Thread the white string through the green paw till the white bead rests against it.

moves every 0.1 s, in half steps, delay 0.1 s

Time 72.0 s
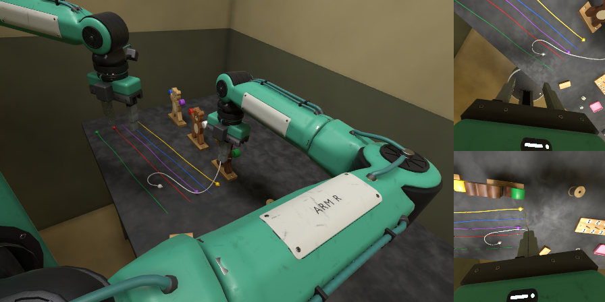C538 R512616380495600493579500438000e565558305 L446591379500600499593500464060e354529392

hold
R502498508509496494500
R504500518516494488500
R506502519516496488500
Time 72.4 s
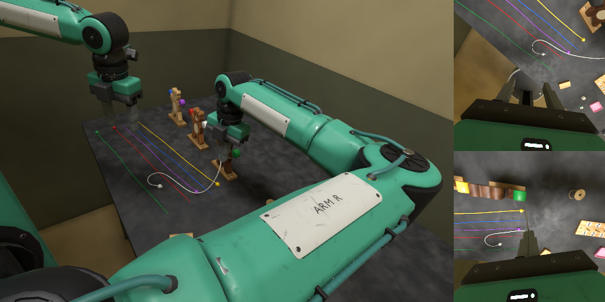C538 R512616381498600498580500440000e565558305 L446591379500600499593500464060e354529392

R505504515514496491500e497494505
R506504509509498494500
hold
hold
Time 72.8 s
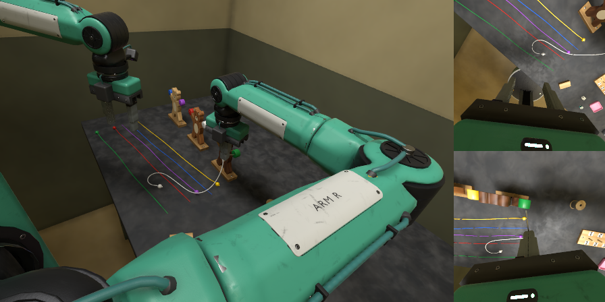C538 R514617385504600505581500441000e565557305 L446591379500600499593500464060e354529392

hold
hold
hold
hold
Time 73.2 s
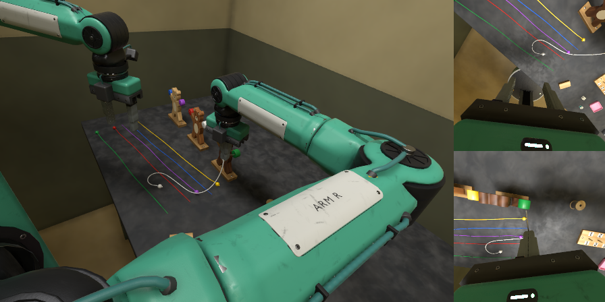C538 R514617384504600506581500441000e565557305 L446591379500600499593500464060e354529392

hold
hold
R498498500
hold
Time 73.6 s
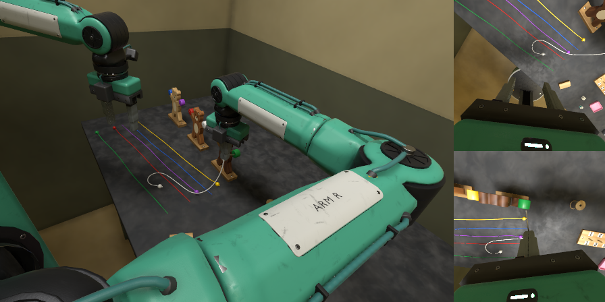C538 R514617385504600505581500441000e565557305 L446591379500600499593500464060e354529392

R498498502
R501498504
R503500505
R503502505
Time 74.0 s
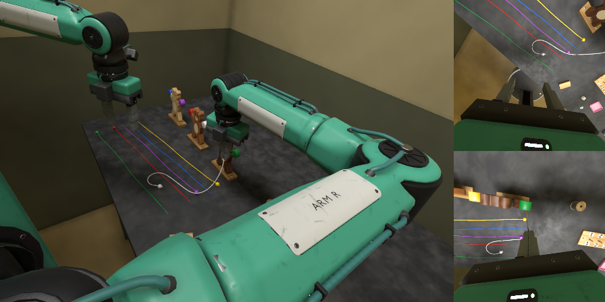C538 R514617386504600505581500441000e564557305 L446591379500600499593500464060e354529392

R503502503
R503502503
R505504503
R505504503
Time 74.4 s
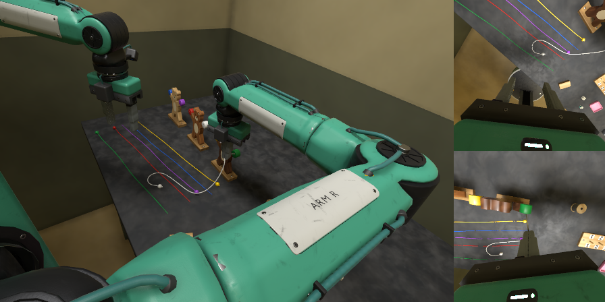C538 R515618387504600505581500441000e564557306 L446591379500600499593500464060e354529392

R505504505
R505502505
R503502505
R504502507
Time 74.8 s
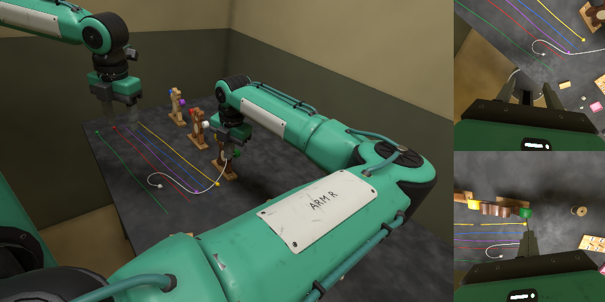C538 R517619388504600505581500441000e564558306 L446591379500600499593500464060e354529392

R504502507
R506502507
R504502507
R504502507
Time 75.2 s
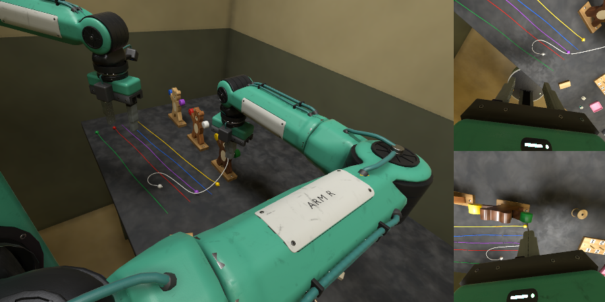C538 R518620390504600505581500441000e563558307 L446591379500600499593500464060e354529392

R503502505
R503500505
R503500503
hold
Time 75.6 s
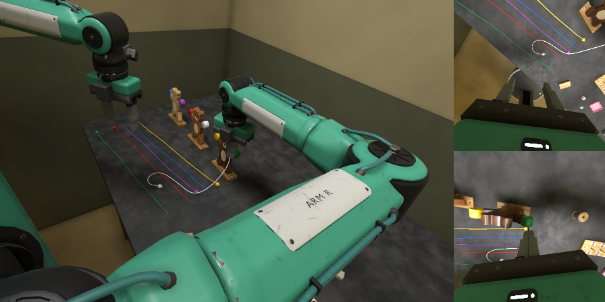C538 R519621392504600505581500441000e563559308 L446591379500600499593500464060e354529392

R500498500
hold
hold
hold
hold
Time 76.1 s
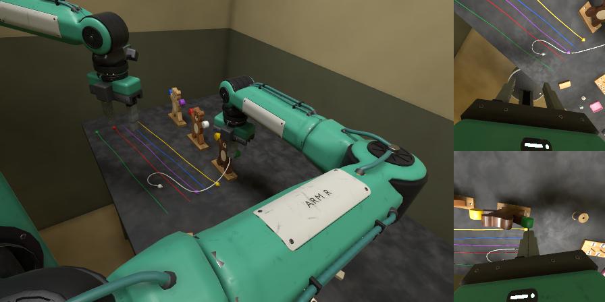C538 R519621392504600505581500441000e563559308 L446591379500600499593500464060e354529392

R500498498500500500512
hold
hold
hold
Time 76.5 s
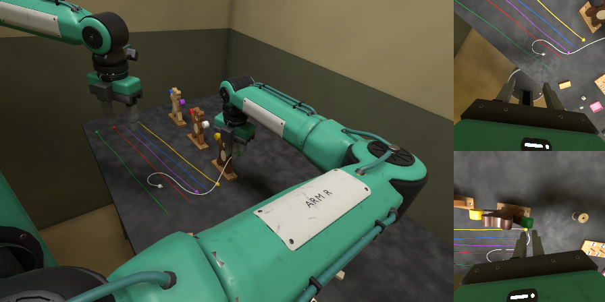C538 R519621392504600505581500441012e563559308 L446591379500600499593500464060e354529392

R498498498
R498488500498502500500
R498472502497502503500
R506470511495504503500
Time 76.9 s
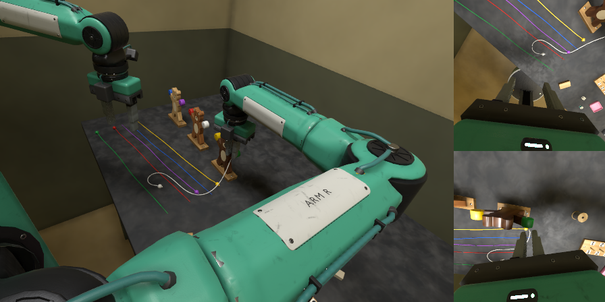C538 R519620392503600504580500441012e562559308 L446591379500600499593500464060e354529392

R517478521495504503500
R526488525497502503500
R532496526498502502500
R532502524e490498512
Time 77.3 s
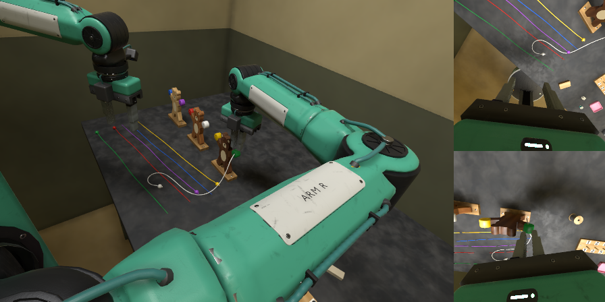C538 R524616397501600501579500439012e561557310 L446591379500600499593500464060e354529392

R527508523498502500500
R516514519
R503524512500500500500
R493528508
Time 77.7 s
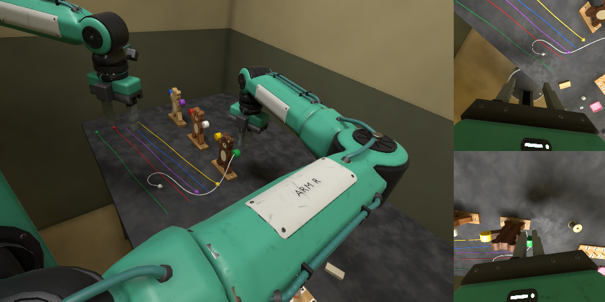C538 R529619402500600500579500438012e559558313 L446591379500600499593500464060e354529392

R491528506
R493522504
R494520499
R495512497
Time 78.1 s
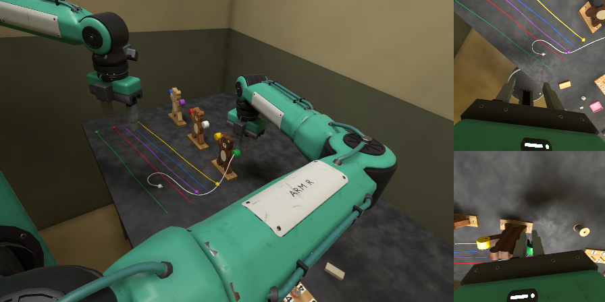C538 R528625403500600500579500438012e557561315 L446591379500600499593500464060e354529392

R498504498
hold
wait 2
R497498497
hold
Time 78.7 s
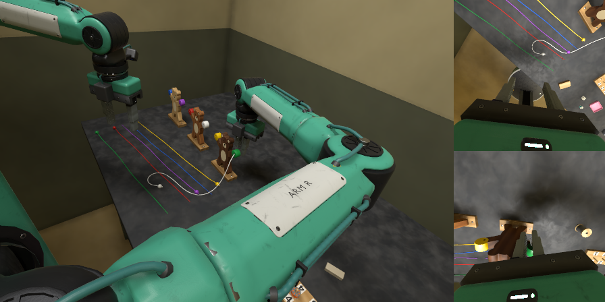C538 R527626403500600500579500438012e557562315 L446591379500600499593500464060e354529392

R497498495
R500498498
hold
hold
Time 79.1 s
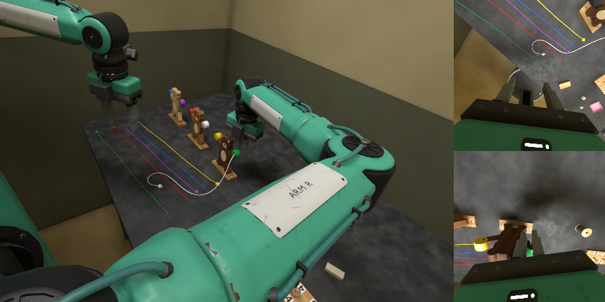C538 R527626403500600500579500438012e557562315 L446591379500600499593500464060e354529392

hold
hold
hold
R498496498500500500488
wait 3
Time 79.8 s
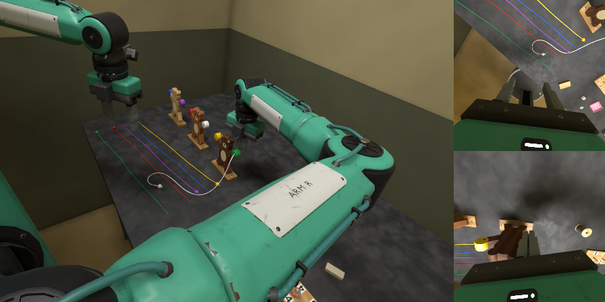C538 R527626403500600500579500438001e557562315 L446591379500600499593500464060e354529392

R500498500
R503502505
R506504509
R506504511
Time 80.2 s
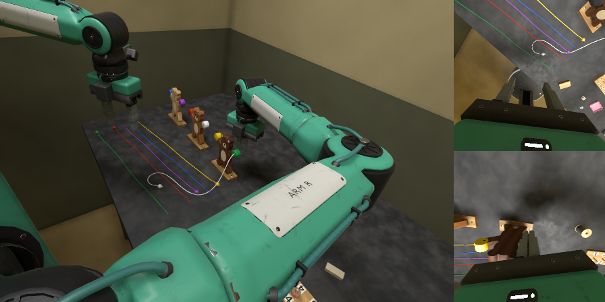C538 R528626403500600500579500438001e557562315 L446591379500600499593500464060e354529392

R509504512
R511502514
R516504517502502500500
R527506519502508500500
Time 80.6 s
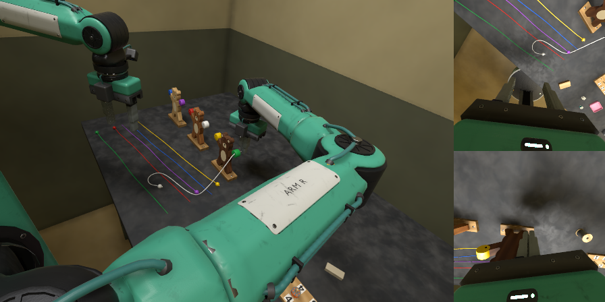C538 R530628406500600500579500438001e555563317 L446591379500600499593500464060e354529392

R541508518502512500500
R552512515502518500500
R564514511502522500500
R574514500502524500500
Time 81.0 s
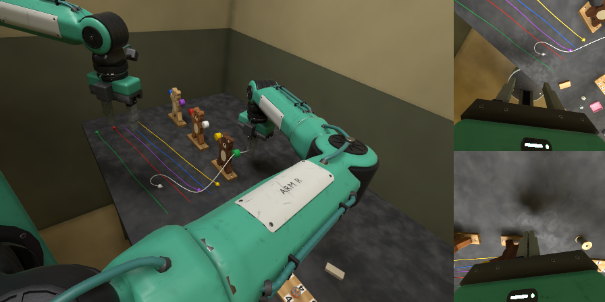C538 R538630411500600501573501431001e554564318 L446591379500600499593500464060e354529392

R582510490504528499500e510504492
R589504478504530499500e520498477
R593500467503530497500e525502472
R598500460502530498500e525502466
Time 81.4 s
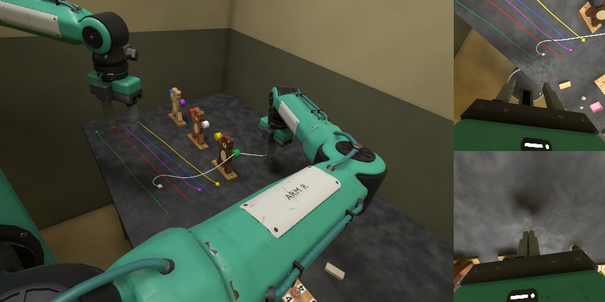C538 R556633409500600502558502418001e557565314 L446591379500600499593500464060e354529392

R598500454502530500500e527504463
R595500449504530499500e530502461
R590506444504528499500e529502457
R589508438502526500500
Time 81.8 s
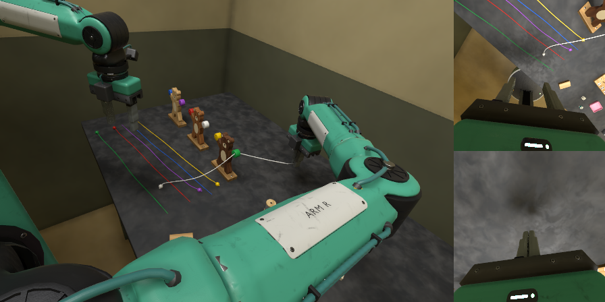C538 R577633399502600504538503407001e564565305 L446591379500600499593500464060e354529392

R586510434502526498500
R585512430502528498500
R583512431502526500500
R581512431502526500500e518502459
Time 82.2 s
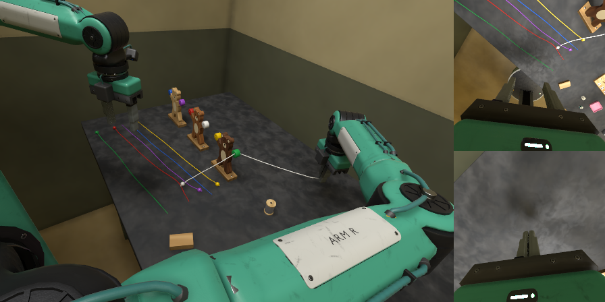C538 R596636385504600505518504402001e571566293 L447591379500600499593500464060e354529392

R578514434502524498500
R576514436502522498500
R571516440502520498500
R565518443502518498500
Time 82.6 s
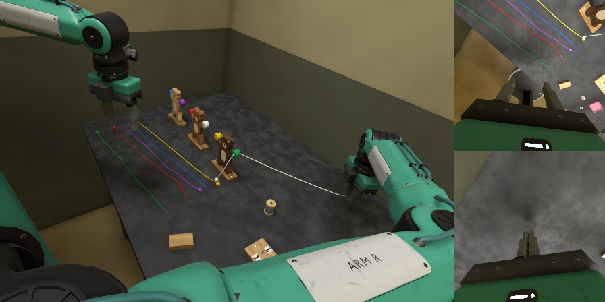C538 R614640371506600505500505400001e574567283 L447591379500600499593500464060e354529392

R562516448502516498500
R554512457502512500500
R548506465502508500500
R538502475500504498500
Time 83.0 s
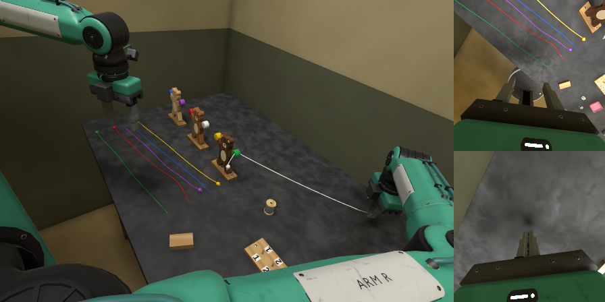C538 R628644359507600506488507401001e576569278 L447591379500600500593500464060e354529392

R527500484e494498518
R518498488
R516494490
R513496493
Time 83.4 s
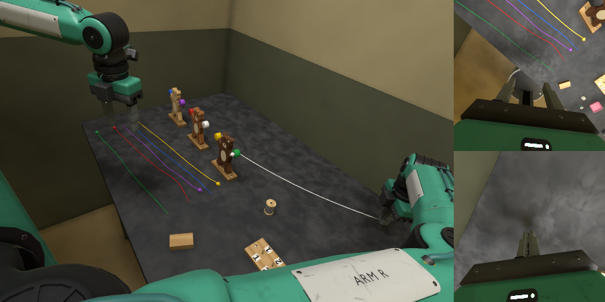C538 R635645355508600506487506401001e575569279 L447591379500600499593500464060e354529392

R509498494
hold
hold
hold
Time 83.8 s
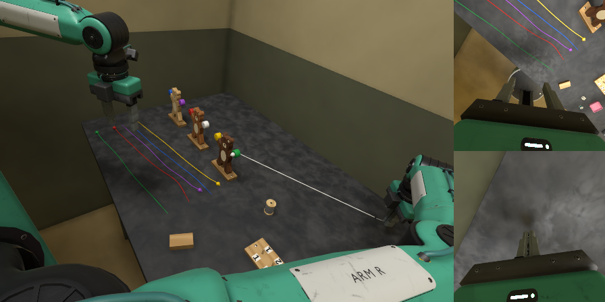C538 R637645354508600506487507401001e575569280 L447591379500600499593500464060e354529392

hold
hold
R498494498
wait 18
R490502500
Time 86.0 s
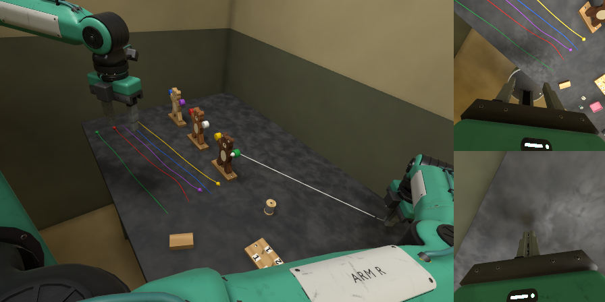C538 R637644354508600506487507401001e575569280 L447591379500600499593500464060e354529392

R482506504
R479508505
R479508505
R479508505
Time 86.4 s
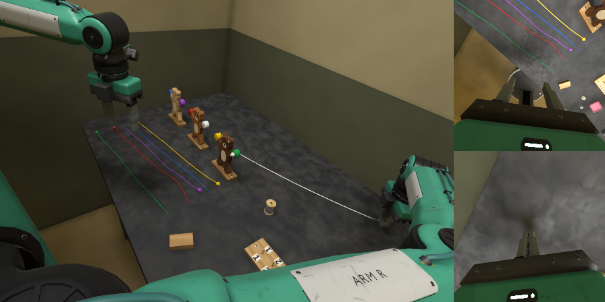C538 R634646355508600506487507401001e575570279 L447591379500600499593500464060e354529392

R482506504500500500524
R488502503
hold
hold
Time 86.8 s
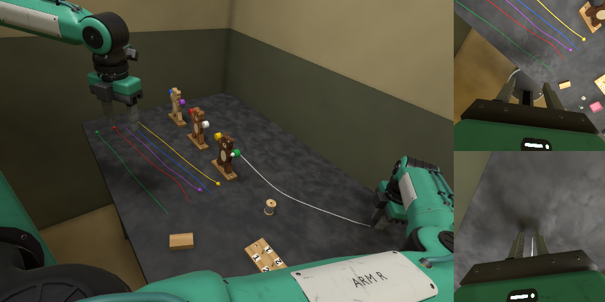C538 R632648357508600505487507401025e575571279 L447591379500600499593500464060e354529392

R498494498500500500508
R497480497500498500500
R495464497500496500508
R495448497500492500500
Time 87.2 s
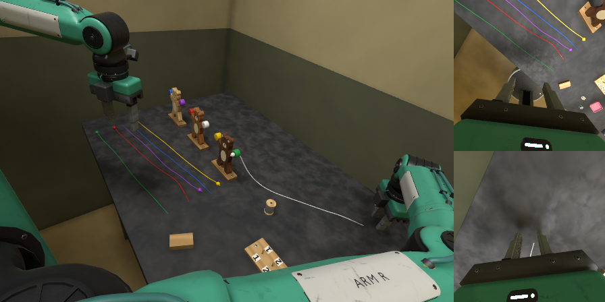C538 R632646356508600505487506401041e575570278 L447591379500600499593500464060e354529392

R496436499502490500510
R496428499502490500500
R495424497500488500509e503470495
R493422497498488500500e503466503
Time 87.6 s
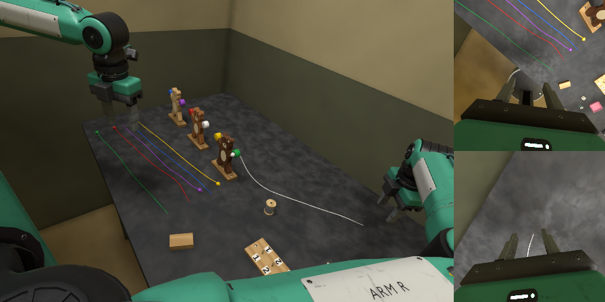C538 R631632356507599507495507400060e577565275 L447591379500600499593500464060e354529392

R495426497500490500500
R495452497500494500500
hold
hold
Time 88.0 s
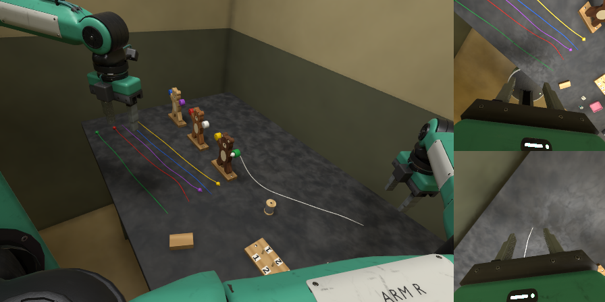C538 R631620356507600507501507400060e578559273 L446591379500600499593500464060e354529392

hold
hold
R498496498
hold
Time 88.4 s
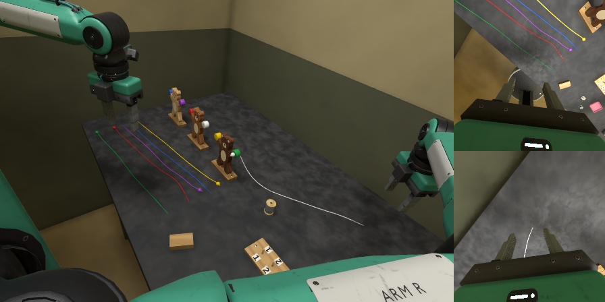C538 R631620356507600507501507400060e578559273 L447591379500600499593500464060e354529392

hold
hold
hold
hold
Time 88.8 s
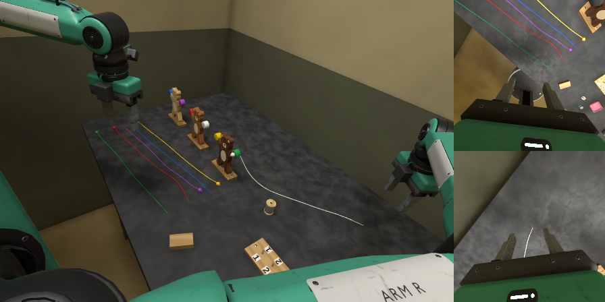C538 R631620356507600507501507400060e578559273 L447591379500600499593500464060e354529392

hold
hold
hold
hold
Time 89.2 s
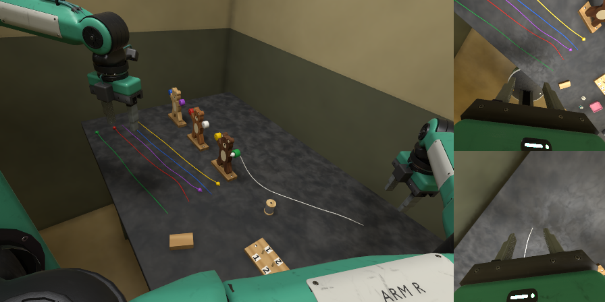C538 R631620356507600507501507400060e578559273 L447591379500600499593500464060e354529392

hold
hold
hold
hold
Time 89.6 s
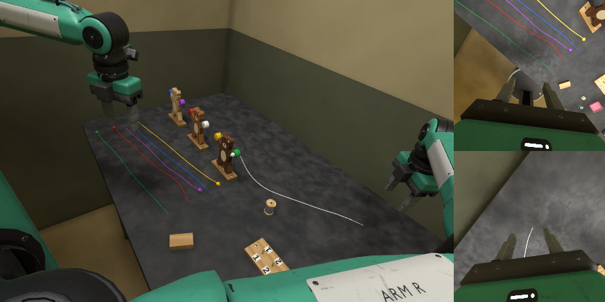C538 R631620356507600507501507400060e578559273 L447591379500600499593500464060e354529392

hold
hold
hold
hold
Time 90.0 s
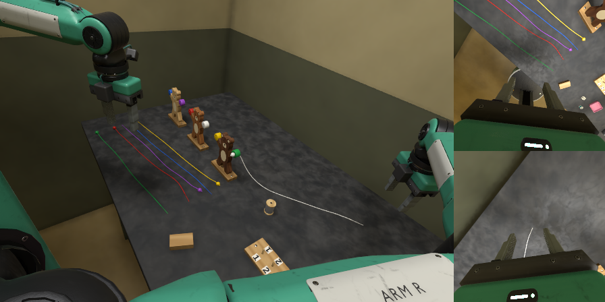C538 R631620356507600507501507400060e578559273 L447591379500600499593500464060e354529392

hold
hold
hold
hold
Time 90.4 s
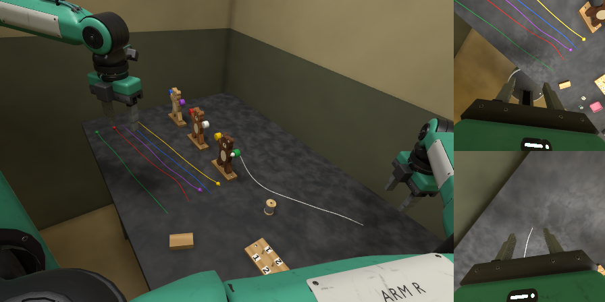C538 R631620356507600507501507400060e578559273 L447591379500600499593500464060e354529392

hold
hold
hold
hold
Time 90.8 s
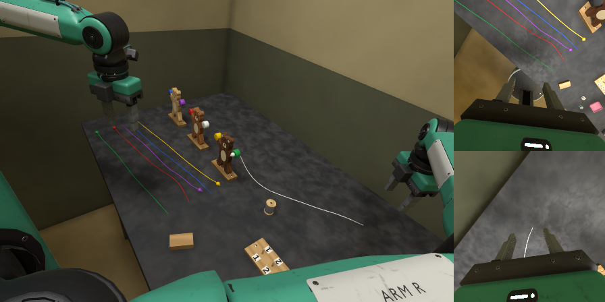C538 R631620356507600507501507400060e578559273 L447591379500600499593500464060e354529392

hold
hold
hold
hold
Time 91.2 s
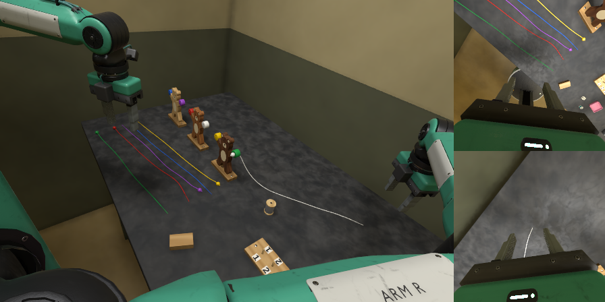C538 R631620356507600507501507400060e578559273 L447591379500600499593500464060e354529392

hold
hold
hold
hold
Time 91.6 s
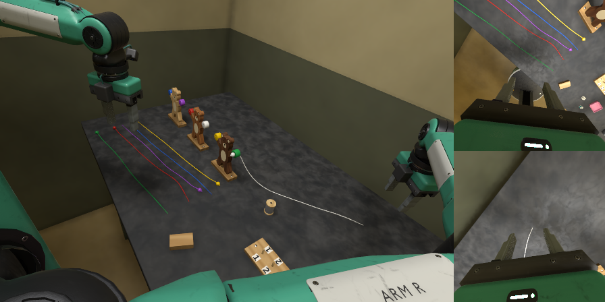C538 R631620356507600507501507400060e578559273 L447591379500600499593500464060e354529392

hold
hold
hold
hold
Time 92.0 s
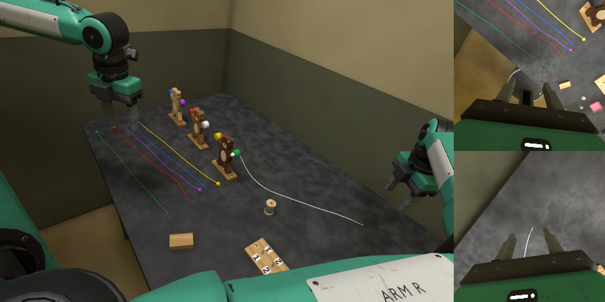C538 R631620356507600507501507400060e578559273 L447591379500600499593500464060e354529392

hold
hold
hold
hold
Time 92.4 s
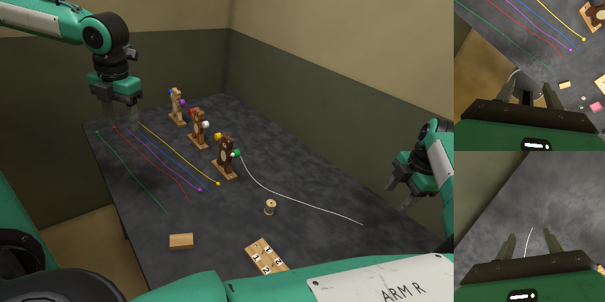C538 R631620356507600507501507400060e578559273 L447591379500600499593500464060e354529392

hold
hold
hold
hold
